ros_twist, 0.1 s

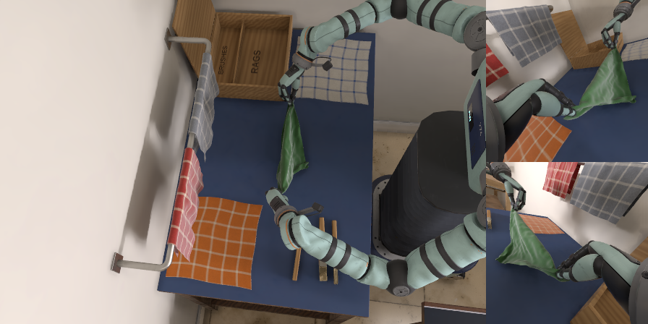R 572 -161 114, -8 44 -89, 85 49 17, 0, tips 14 35 105, 19 42 106, 3 38 105. L 576 155 116, -6 -41 -91, -80 57 -20, 0, tips 12 -37 105, 18 -43 106, 2 -39 106. Base. Camera 519 560 1364, 13 -37 -92, -99 -12 -9

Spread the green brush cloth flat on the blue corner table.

right_twist: {linear: {x: 0.003, y: 0.000, z: 0.002}, angular: {x: 0.00, y: 0.00, z: 0.00}}
right_gripper: {position: 0.000}
right_thumb: {thumb_x: 0.000, thumb_y: 0.000, thumb_z: 0.000}
right_index: {index_x: 0.000, index_y: 0.000, index_z: 0.000}
right_middle: {middle_x: 0.000, middle_y: 0.000, middle_z: 0.000}
left_twist: {linear: {x: 0.000, y: 0.000, z: 0.000}, angular: {x: 0.00, y: 0.00, z: 0.00}}
left_gripper: {position: 0.000}
left_thumb: {thumb_x: 0.000, thumb_y: 0.000, thumb_z: 0.000}
left_index: {index_x: 0.000, index_y: 0.000, index_z: 0.000}
left_middle: {middle_x: 0.000, middle_y: 0.000, middle_z: 0.000}
cmd_vel: {linear: {x: 0.000, y: 0.000}, angular: {z: 0.00}}
